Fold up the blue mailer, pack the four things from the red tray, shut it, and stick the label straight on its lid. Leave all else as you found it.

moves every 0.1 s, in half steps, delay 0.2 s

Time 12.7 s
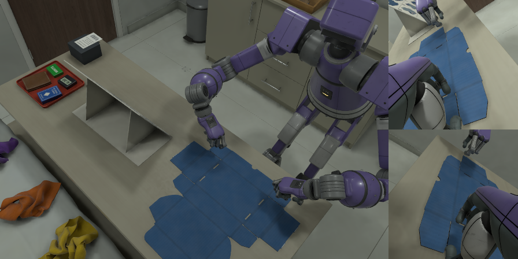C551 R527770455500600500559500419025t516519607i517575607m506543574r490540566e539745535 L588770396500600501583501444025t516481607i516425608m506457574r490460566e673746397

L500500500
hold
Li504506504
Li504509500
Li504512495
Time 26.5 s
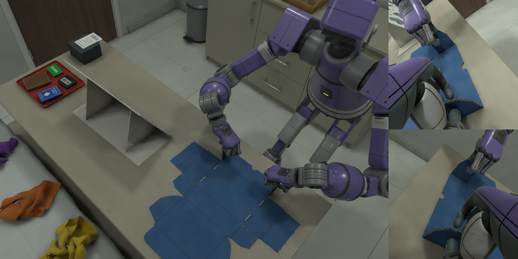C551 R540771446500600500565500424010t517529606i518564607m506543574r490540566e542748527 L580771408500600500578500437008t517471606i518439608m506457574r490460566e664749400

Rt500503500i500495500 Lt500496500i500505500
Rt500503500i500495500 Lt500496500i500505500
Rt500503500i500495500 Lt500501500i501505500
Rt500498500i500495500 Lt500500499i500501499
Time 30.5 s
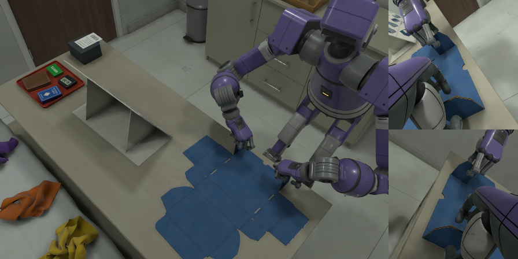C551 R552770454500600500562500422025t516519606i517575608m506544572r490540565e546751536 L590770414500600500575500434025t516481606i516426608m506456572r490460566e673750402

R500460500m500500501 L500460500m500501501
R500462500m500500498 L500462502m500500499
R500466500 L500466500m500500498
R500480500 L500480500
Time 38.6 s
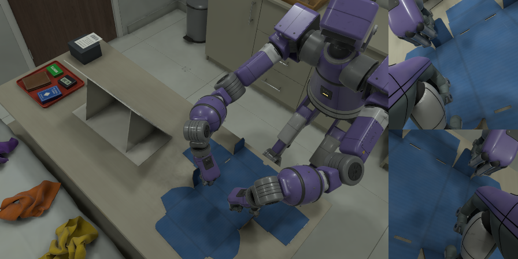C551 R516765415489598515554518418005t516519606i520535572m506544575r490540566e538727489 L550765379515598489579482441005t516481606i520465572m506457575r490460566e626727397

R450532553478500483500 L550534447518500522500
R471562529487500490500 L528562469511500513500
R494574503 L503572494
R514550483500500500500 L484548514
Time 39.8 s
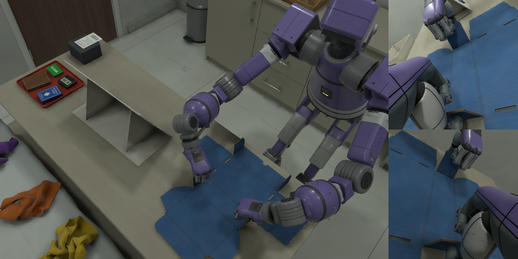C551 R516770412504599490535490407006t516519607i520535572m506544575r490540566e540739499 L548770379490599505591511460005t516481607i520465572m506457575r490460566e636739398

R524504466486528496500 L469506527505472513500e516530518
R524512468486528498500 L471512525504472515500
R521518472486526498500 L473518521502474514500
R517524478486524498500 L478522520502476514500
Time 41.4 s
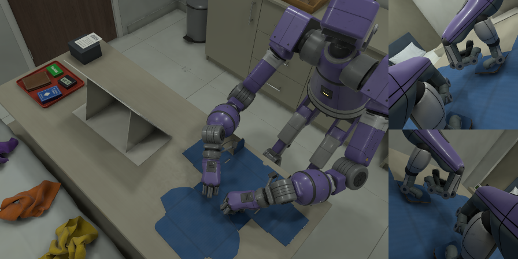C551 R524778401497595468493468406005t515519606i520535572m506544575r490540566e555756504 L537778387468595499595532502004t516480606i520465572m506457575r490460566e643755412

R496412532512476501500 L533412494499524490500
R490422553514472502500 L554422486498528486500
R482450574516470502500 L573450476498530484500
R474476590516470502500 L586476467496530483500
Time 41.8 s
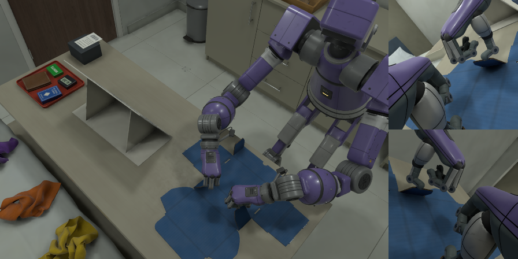C551 R523762409501597476510476403005t516519606i520535572m506544575r490540566e547749505 L545762386476597503596524485005t516481606i520465572m506457575r490460566e643748403

R473492596516472502500 L592494466496530483500
R471498597516472502500 L595498464498528484500
R473508596516472502500 L594508466498528486500
R473518596516472504500 L594520466495528487500
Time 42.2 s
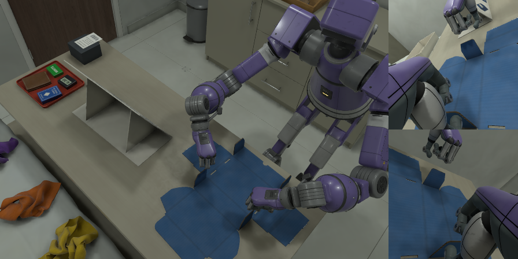C551 R517761429503599487530487406005t516519606i520535572m506544575r490540566e539744515 L565760379488599504593513465005t516481606i520465572m506457575r490460566e652742395

R475530596514472504500 L592532470495526487500
R477540594512474503500 L590540472495526487500
R480546588510476503500 L587546474495524489500
R481544580510478503500 L581546475497522492500
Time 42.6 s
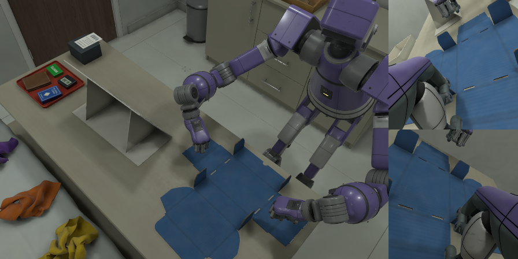C551 R512768449501600496548496412005t516519606i520535572m506544575r490540566e537742526 L584767373497600501585504447005t516481606i520465572m506457575r490460566e663740393

R488528551506486503500 L552530486499514494500
hold
R500500502 L500500498
R500500500
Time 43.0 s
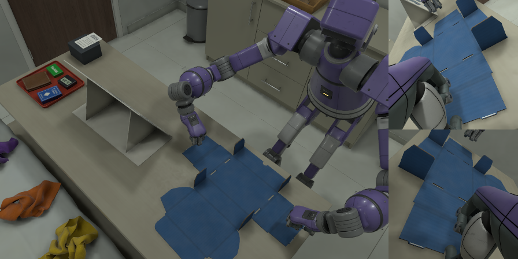C551 R510772458500600499555500416005t516519606i520535572m506544575r490540566e537742533 L594772370500600501580501441005t516481606i520465572m506457575r490460566e670740393

R500506500 L500506500
R500532498 L498534500
R500558496 L496560500
R500558496 L496556500
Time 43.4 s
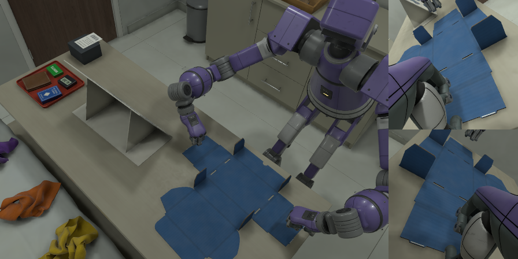C551 R510775458500600500555500416005t516519606i520535572m506544575r490540566e537742532 L593775370500600500580500441005t516481606i520465572m506457575r490460566e669741393

R502542496 L498542502
R507520493500500500500 L493520507
R511506487 L489506513
R514504483 L486506517
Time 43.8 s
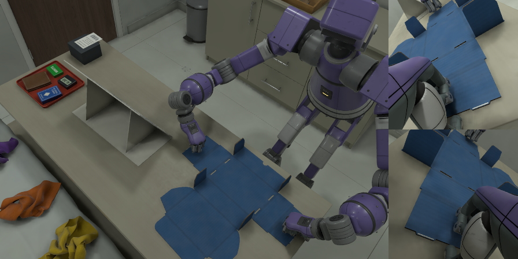C551 R510783457500600500555500416005t516519606i520535572m506544575r490540566e539745532 L593783370500600500580500441005t516481606i520465572m506457575r490460566e669743395

R514504485 L486504515
R513504487 L486506515
L489506511
R509500489 L491500511
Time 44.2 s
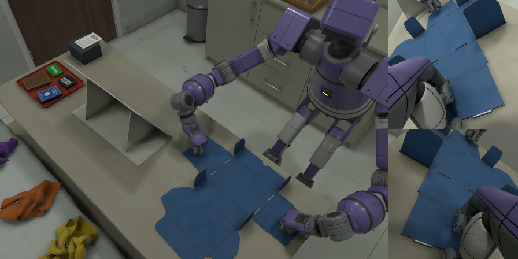C551 R512783456499600500555501416009t515515608i520535572m506544575r490540566e539745531 L591783372501600500581499441009t516484608i520465572m506457575r490460566e668744395

R509492489 L491494511
R509486489 L491488509
R509482491 L491482509
R511478489 L491476511
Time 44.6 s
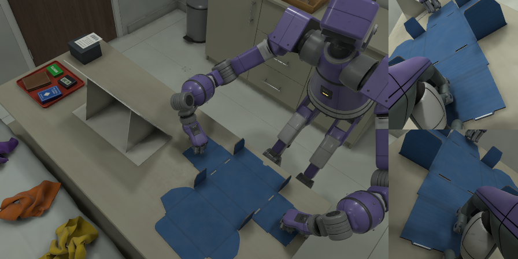C551 R512782455500600501555501416010t515514609i520535572m506544575r490540566e539745531 L591782372501600500580499441010t515486609i520465572m506457575r490460566e668744395

R511476487 L489474513
R514474485 L486474517
R516474484 L484474518
R521476478t501506497 L479476522
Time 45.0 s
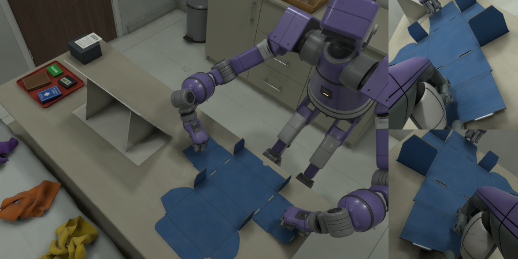C551 R513777455499600500555501416011t515513609i520535572m506544575r490540566e538744530 L590777373500600500580499441011t515486609i520465572m506457575r490460566e668742394

R523478474500500500500 L477476526500500500500
R527482471509500505500 L473482529495500493500
R530490467517500510500 L470490533490500485500
R532498465523500513500 L468498535486500478500
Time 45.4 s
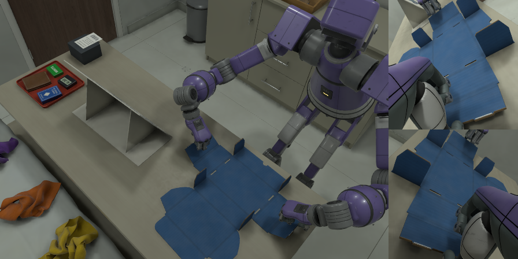C551 R515771452497600503555505416010t515514608i520535572m506544575r490540566e537742527 L587771376503600497580496441010t515486608i520465572m506457575r490460566e665741393

R532504467525500513500 L468504535485500474500
R530512467526500515500 L468510533483500474500
R528516469526500515500 L470516531483500476500
R527520471526500515500 L473522529483500476500
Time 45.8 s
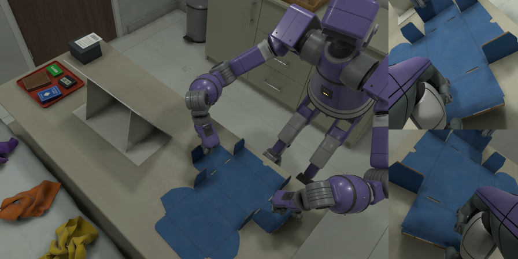C551 R522768445484596523553529420006t516519606i520535572m506544575r490540566e535740518 L581768382522596483577472443006t516482607i520465572m506457575r490460566e655738392

R523520474525500513500 L475520525485500476500
R514502483e495482475 L486502517
R503480494502500500500e484474500 L495480506500500500500e497484492
R493456507491500495500e482476520 L507456493507500511500e521474478
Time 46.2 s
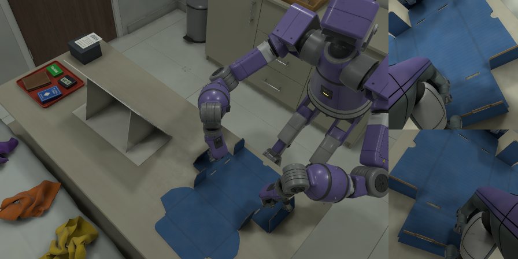C551 R525769441476590536550543425005t516519606i520535572m506544575r490540566e536737508 L578769386535590475572457446005t516481606i520465572m506457575r490460566e645737393

R490450515485500490500 L513450487511500513500e527478479
R491468511489500493500 L511468489509500509500
hold
R498498500
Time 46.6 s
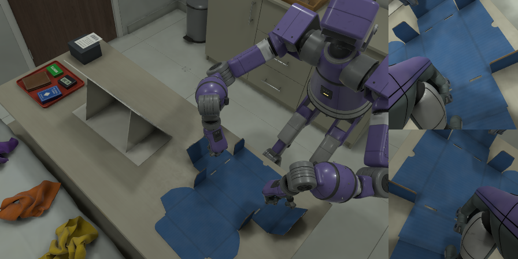C551 R524761443480594529552535422005t516519606i520535572m506544575r490540566e532734512 L579761385528594479575466444005t516481606i520465572m506457575r490460566e649733389

R500500500 L500500500
R504496498498500498500t501507501i501505515 L500496504
R518484484493496493500t501506500i499529534 L502474518505504507500
R534468468485494490500t500498500i498535531 L504452535511508513500e518480486
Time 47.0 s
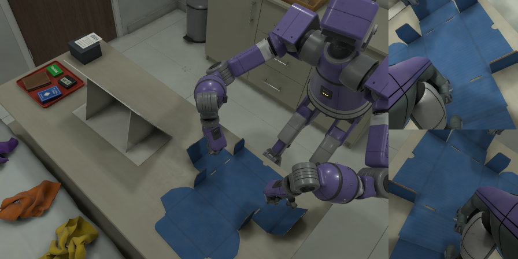C551 R524761443481594529552534422004t516521607i520535576m506544575r490540566e532734513 L579761385528594480575466444005t516481606i520465572m506457575r490460566e649732389

R543458459481492488500t498489502i496532518 L505440543512508515500e520476484
R540462462481492486500t498485510i495527515 L506442539511508513500
R525478477489494491500t498486515i496520518 L503464525507506509500
R509492491t501485514i498520514 L501488510
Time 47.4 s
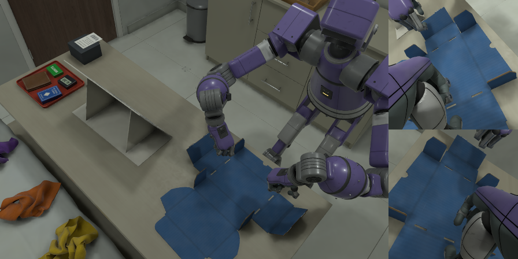C551 R533753434489598515559518422035t515512614i516580616m506544575r490540566e534734508 L580748394516598485574478437005t516481606i520465572m506457575r490460566e652729387

Rt502482507i500514506
Rt502483501i501515499
Rt499489499
Lt500500501i500500503
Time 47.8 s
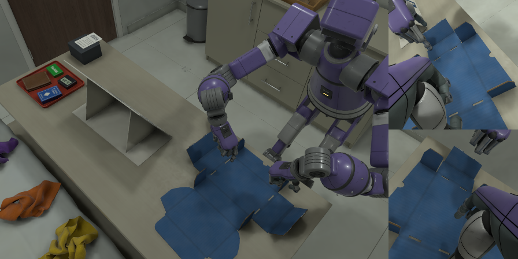C551 R533752434489598514560518422064t517493624i515600625m506544575r490540566e534734507 L580748394515598486574479436005t516481606i520465572m506457575r490460566e653729387

Lt501504507i500498523m499499508r500501504
Lt501514515i501476548m498488532r500501521
Lt501525516i501444548m498459547r498478548
Lt501526509i501437526m499446538r497442550
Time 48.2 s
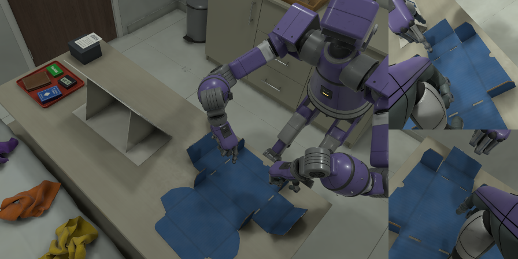C551 R533752434489598514560518422072t515488623i516605624m506544575r490540566e534734507 L580748394515598486574479436022t518490619i521454612m505452598r490462581e653729387

Lt499516501i500457503m500453517r498440531
Lt497507498i500480496m500474502r500461507
Lm500489499r500482498
Li500496499r500491498
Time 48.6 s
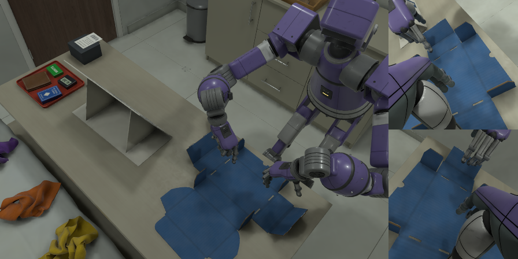C551 R533752434489598514560518422072t515488623i516605624m506544575r490540566e534734507 L580748394516598486574479436096t517511623i521398625m504398626r487402623e653729387

Lm500498500
R505500494498498500500 L502500504502500500500t500489501i500510501m500507500r500505500
R516500484494498497500 L507502513506502505500t500483501i500516501m500513500r500512500
R523502476492498495500 L512504519507502507500t500483501i500514500m500512500r500512500
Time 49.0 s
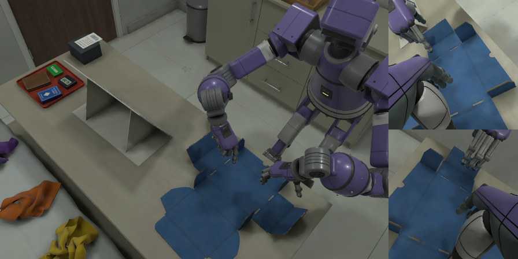C551 R534752433490599513560517422072t515488623i516605624m506544575r490540566e534734507 L580748395515598487574480436091t515506624i521401625m504398625r487398622e653729387

R525502475493496493500 L514504520505502507500t500486500i500512500m500512500r500511500
R525502475495496493500 L512504521505504507500t500486500i500513500m500512500r500512500
R523502474494496495500 L512504521507504507500t500488500i500513500m500512500r500512500
R523502474492496495500 L514504520507504507500t500489500i500512500m500512500r500512500
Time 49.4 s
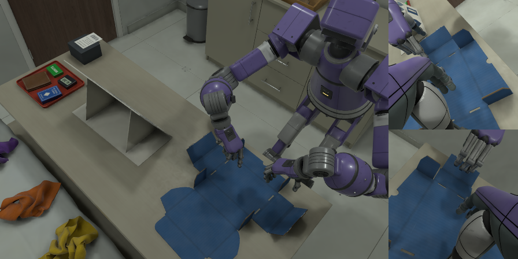C551 R539753428493599509562511423072t515488623i516605624m506544575r490540566e536735504 L582749399510599491574486434059t515489624i521417625m504413625r487412622e657732388

R525504475492496495500 L514504522507502507500t500491500i500511500m500512500r500512500
R523508474492498495500 L512504521505502507500t500492500i500504500m500512500r500512500
R523514476492498495500 L512508521505504507500t500499500i500504500m500505500r500505500
R518520480494498495500 L514510520505504509500t500498500m500504500r500505500
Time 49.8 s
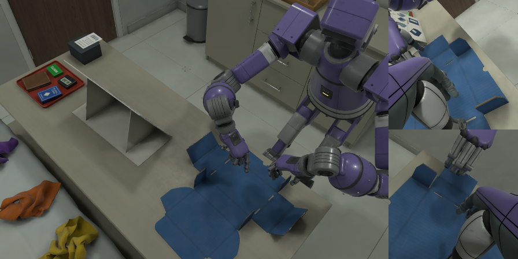C551 R544754422497600504565505424072t515488623i516605624m506544575r490540566e538737501 L585750404505600495573493432032t515476624i521430625m504428625r487427622e662735389

R516526484496498496500 L514510520503502508500m500501500
R511532489 L512514519501502508500t501486497i500507498m500504499
R505536494498498500500 L510516515497502508500t500498500i500501500m500501500
R502538498 L509516513495502508500t501492498i500505499m500503499
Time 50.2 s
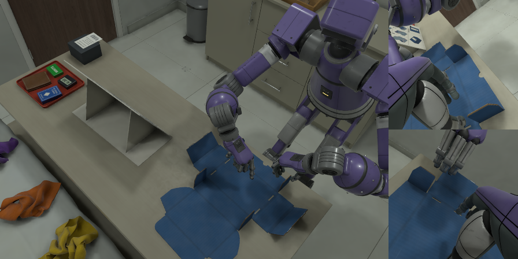C551 R548759419500600501566501425072t515488623i516605624m506544575r490540566e541740500 L587752408498600497572499430024t515472624i521434625m504432625r487432622e667738391

R502538500 L507514509493500509500t499506502i500497501m500499501
R500536500 L507516507493500507500
R500538500 L505518507493500507500
R500528500 L503512506495500506500t500502500
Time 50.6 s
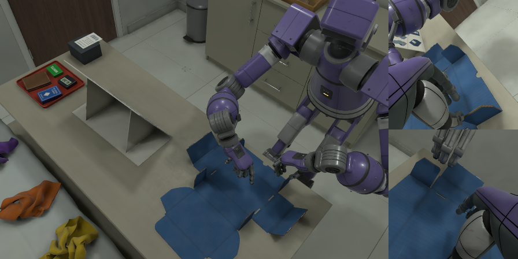C551 R548768418500600500566500425072t515488623i516605624m506544575r490540566e543743502 L589756410492599492571500430025t515473624i521434625m504433625r487432622e672740393

R498512500 L502506502
R500504500
hold
R500500500
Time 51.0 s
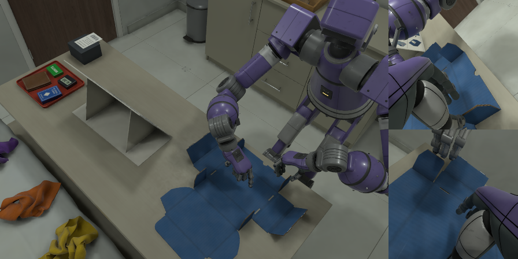C551 R548771418500600500566500425072t515488623i516605624m506544575r490540566e543744502 L589757411490599490571500430026t515474624i521433625m504432626r487432622e674740393

hold
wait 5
R500520500 L500522500
R500540502 L500542502
R500542502 L500546502
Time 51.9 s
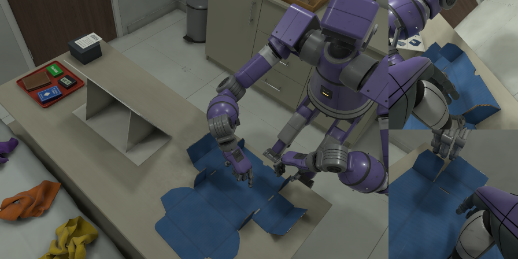C551 R548773418500600500566500425072t515488623i516605624m506544575r490540566e544745503 L589760411490599490571500430026t515474624i521433625m504432626r487432622e675741394

R500532500 L500536500
R500528500 L500526498
R500524500 L500516500
R500520500 L500508500
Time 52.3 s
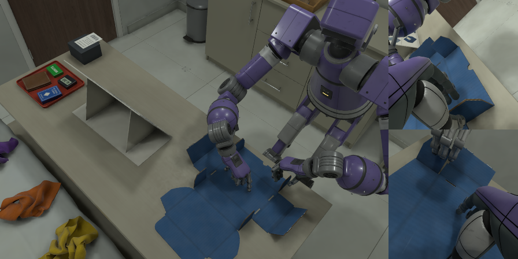C551 R548779418500600500566500425073t515487623i516605623m506544575r490540566e545747504 L589767411490599490571500430026t515474624i521433625m504432626r487432622e677743396

hold
hold
Rt500502501i499501500
hold
Rt500503501
